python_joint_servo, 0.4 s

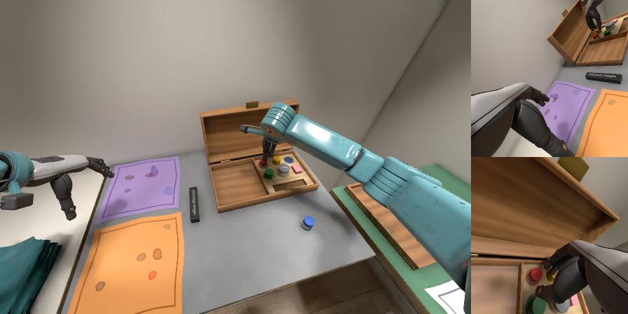R joints 67 35 -55 92 32 -95 80, 605 -246 80, -4 11 -99, 79 -61 -10, 34, tips 15 22 125, 22 71 125, 4 70 125. L joints 48 48 -21 121 58 -90 17, 502 250 169, 0 0 -100, -91 42 0, 96, tips 15 12 123, 21 -106 124, 4 -106 125. Torso joints 244. Base. Head -14 43. Camera 174 -20 523, 70 -18 -69, -25 -97 0
right.servo_j([1.164, 0.612, -0.964, 1.612, 0.556, -1.657, 1.389])
right.gripper.move(0.034)
right.move_thumb(0.015, 0.022, 0.125)
right.move_index(0.022, 0.071, 0.125)
right.move_middle(0.004, 0.070, 0.125)
left.servo_j([0.832, 0.841, -0.373, 2.118, 1.007, -1.567, 0.305])
left.gripper.move(0.096)
left.move_thumb(0.015, 0.012, 0.123)
left.move_index(0.021, -0.106, 0.124)
left.move_middle(0.004, -0.106, 0.125)
torso.move(0.244)
base.move(0.000, 0.000, 0.000)
head.move(-0.249, 0.759)

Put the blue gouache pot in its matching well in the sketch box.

right.servo_j([1.054, 0.916, -0.946, 1.960, 0.734, -1.402, 1.072])
right.move_thumb(0.015, 0.023, 0.124)
right.move_middle(0.004, 0.071, 0.126)
left.servo_j([0.836, 0.841, -0.372, 2.120, 1.009, -1.571, 0.307])
torso.move(0.243)
